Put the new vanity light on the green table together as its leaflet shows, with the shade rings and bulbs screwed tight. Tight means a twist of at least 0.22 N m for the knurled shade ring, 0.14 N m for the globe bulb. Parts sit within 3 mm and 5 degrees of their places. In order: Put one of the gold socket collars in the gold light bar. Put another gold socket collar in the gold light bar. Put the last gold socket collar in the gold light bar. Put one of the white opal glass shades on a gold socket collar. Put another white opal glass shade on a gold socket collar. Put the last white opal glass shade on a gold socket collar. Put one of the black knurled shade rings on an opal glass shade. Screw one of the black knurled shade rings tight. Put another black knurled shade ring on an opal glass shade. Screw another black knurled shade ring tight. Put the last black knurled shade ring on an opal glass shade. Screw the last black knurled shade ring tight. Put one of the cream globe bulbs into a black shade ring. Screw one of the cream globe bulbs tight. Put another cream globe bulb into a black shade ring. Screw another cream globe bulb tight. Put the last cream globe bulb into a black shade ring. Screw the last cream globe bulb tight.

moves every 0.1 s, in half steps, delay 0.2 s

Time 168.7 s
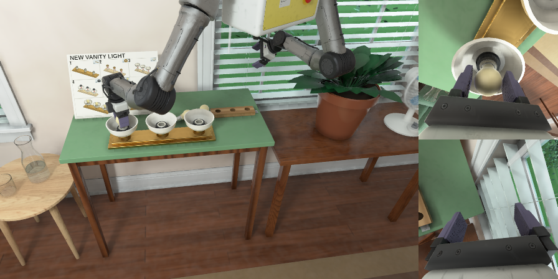C540 R561668618440567544504447585094e625631525 L411698516500600500570500428058e465632458

L501500502498382501500
L498500501500382500500
L500500500500392500483e541530552
L500500500498430501500
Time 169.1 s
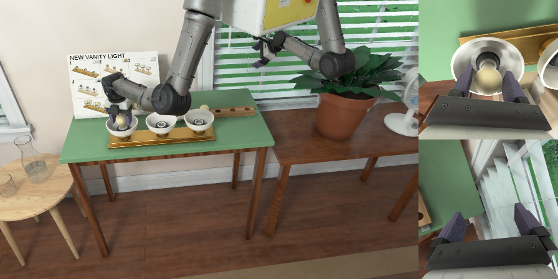C540 R561668618440567544504447585094e625631525 L411698516500600500600500505058e476640468

hold
L498500501
hold
hold
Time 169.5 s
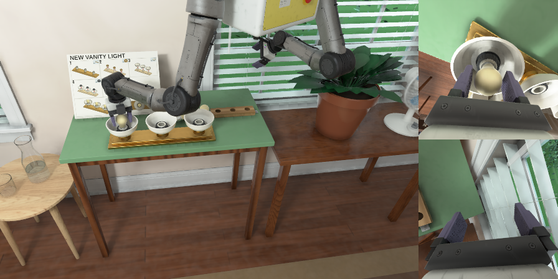C540 R561668618440567544504447585094e625631525 L411698516500600500589500545051e480642472

hold
hold
L500500500500546500490
L500500500500592500500
L500502500500614500500e449466441
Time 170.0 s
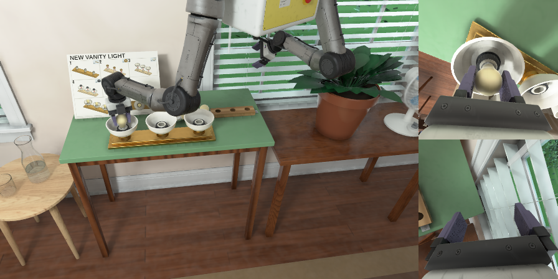C540 R561668618440567544504447585094e625631525 L411698516500600500594500535047e479642471

L500502500500616500500
L500502500500616500500
L500502500500616500500
L500500500500616500500
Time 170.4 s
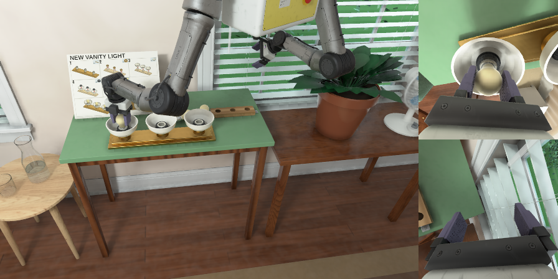C540 R561668618440567544504447585094e625631525 L411698516500600500589500454046e468634460

L500500500500614500500
L500500500500614500500
L500500500500616500500
L500500500500616500500
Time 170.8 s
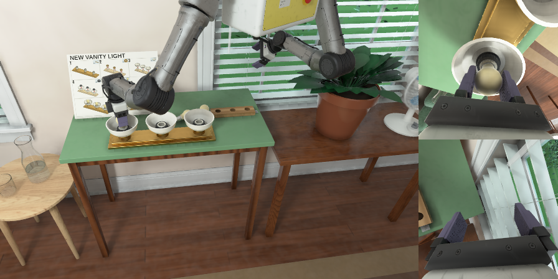C540 R561668618440567544504447585094e625631525 L411698516500600500526500403046e458626454

L500500500500616500500
L502500499500616500500
L502500499500614500500
L502500499500614500500
